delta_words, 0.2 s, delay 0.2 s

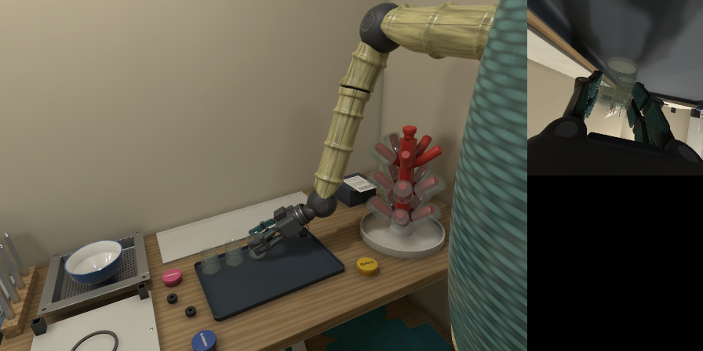R -77 617 866, -86 50 1, -1 0 -100, 51. Camera 673, -4 42 91, 100 9 0

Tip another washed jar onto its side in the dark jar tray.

R left 1 up 41 away 4 tipnear 2 cw 2 tipright 6 close 9
